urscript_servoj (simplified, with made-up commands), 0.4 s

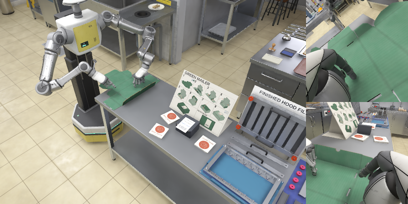R joints 20 47 -42 143 20 -73 83, 495 -116 98, 6 51 -86, 100 -2 6, 70, tips 9 -8 134, 16 109 135, 7 47 80, -11 43 71. L joints 53 49 -59 105 90 -58 -35, 588 105 17, 1 0 -100, 2 100 0, 50, tips 11 -6 133, 16 -96 134, 6 -47 80, -11 -43 71. Torso joints 744. Base. Camera 1723 -946 1245, -50 54 -68, 73 68 -1
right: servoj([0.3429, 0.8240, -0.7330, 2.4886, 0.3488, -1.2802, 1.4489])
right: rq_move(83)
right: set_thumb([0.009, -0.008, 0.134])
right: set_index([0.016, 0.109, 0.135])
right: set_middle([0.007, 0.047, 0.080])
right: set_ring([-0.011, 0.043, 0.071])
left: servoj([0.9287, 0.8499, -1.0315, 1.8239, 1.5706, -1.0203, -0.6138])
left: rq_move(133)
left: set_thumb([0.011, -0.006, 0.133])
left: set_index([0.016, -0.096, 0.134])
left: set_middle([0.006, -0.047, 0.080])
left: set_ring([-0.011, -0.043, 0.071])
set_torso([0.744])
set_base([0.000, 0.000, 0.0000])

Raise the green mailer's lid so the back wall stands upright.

right: servoj([0.5646, 1.1667, -1.1722, 2.5083, 0.0690, -0.9762, 1.9595])
right: rq_move(75)
right: set_thumb([0.008, -0.010, 0.133])
right: set_index([0.016, 0.112, 0.134])
right: set_middle([0.006, 0.048, 0.081])
right: set_ring([-0.011, 0.043, 0.072])
left: servoj([0.9146, 0.8344, -1.0521, 1.7926, 1.5597, -1.0207, -0.6388])
left: rq_move(171)
left: set_thumb([0.012, -0.013, 0.134])
left: set_index([0.018, -0.078, 0.135])
left: set_middle([0.006, -0.047, 0.081])
left: set_ring([-0.011, -0.044, 0.072])
set_torso([0.743])
set_base([0.000, 0.000, -0.0001])
